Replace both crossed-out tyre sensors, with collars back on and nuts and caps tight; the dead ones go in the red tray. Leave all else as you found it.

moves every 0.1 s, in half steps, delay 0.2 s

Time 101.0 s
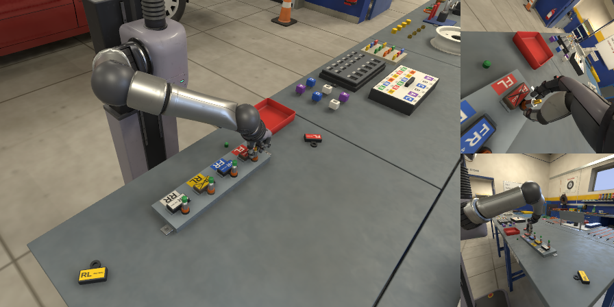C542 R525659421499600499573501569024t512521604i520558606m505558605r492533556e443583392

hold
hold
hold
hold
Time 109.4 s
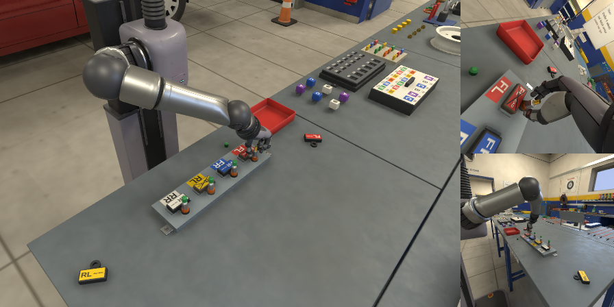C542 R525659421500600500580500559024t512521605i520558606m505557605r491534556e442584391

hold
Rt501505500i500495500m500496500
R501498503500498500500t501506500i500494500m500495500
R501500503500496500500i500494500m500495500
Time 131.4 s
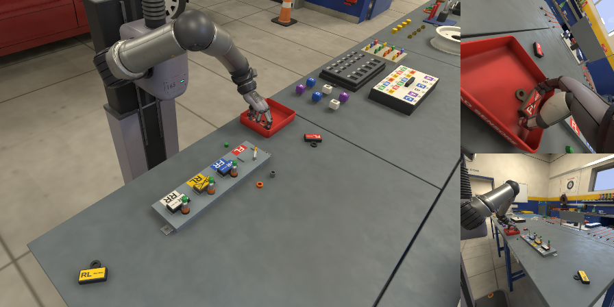C542 R531666468500600500574500432070t512498605i520582606m505581605r491535550e481577433

R500428500500494500500r500499504
R499424502500486500500
R502424501500478500500
R515426496500474500500
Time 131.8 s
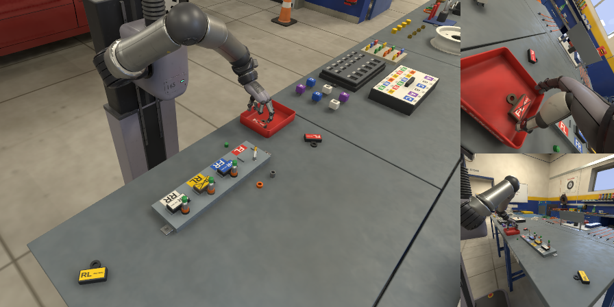C542 R531654468500600500577500436072t512497605i520581605m505582605r491534555e476572430

R532430488500472500500
R562448480500470500500
R588468471500470500500
R607486464500470500500
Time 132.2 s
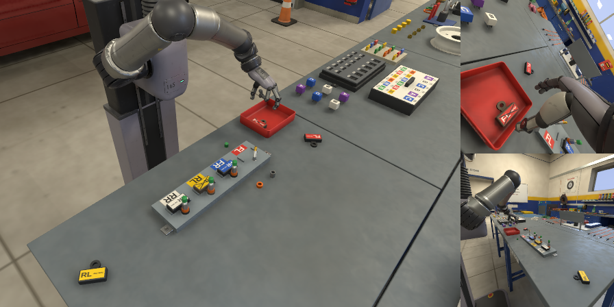C542 R538642465500600500587500451072t512497605i520581605m505582605r491534555e471569424

R616494461500470500500
R619498460500470500500
R619502460500470500500
R613512463499472497500
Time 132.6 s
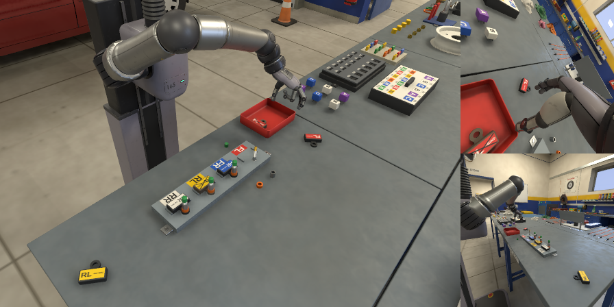C542 R555641459499600500594501465072t512497605i520581605m505582605r491534555e476577422

R600526467499472497500
R574544478499472497500
R546560486499470497500
R523570494500470500500
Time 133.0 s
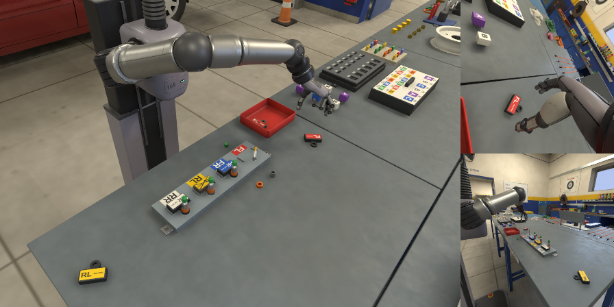C542 R574646453499600500599501484072t512497605i520581605m505582605r491534555e483589423

R508570498500472500500
R502564501500480500500
R499554502501488498500
R499534502
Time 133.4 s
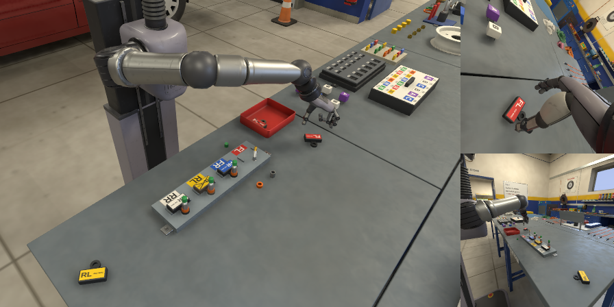C542 R576657452499600500600501498072t512497605i520581605m505582605r491534555e486598422

hold
hold
hold
R496508502500502500500
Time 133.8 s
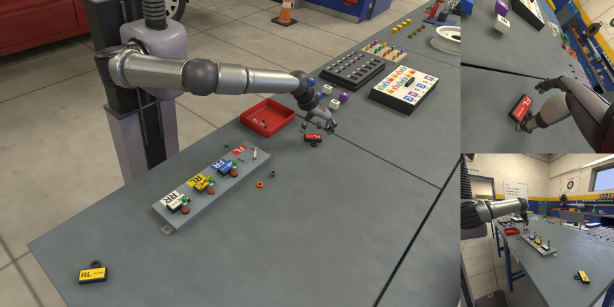C542 R576662452500600500600500500072t512497605i520581605m505582605r491534555e486601421

R496518502500504500500
R496526502
R496530502
R496528502
R499522502
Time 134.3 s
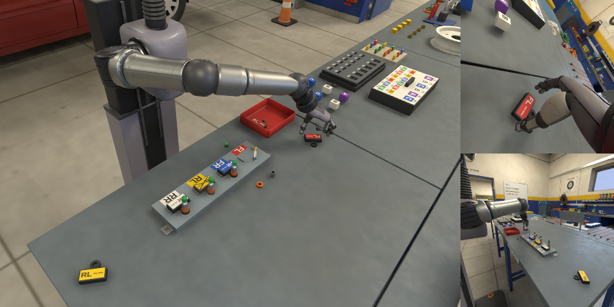C542 R576666452500600500600500499072t512497605i520581605m505582605r491534555e486602421

hold
hold
hold
hold
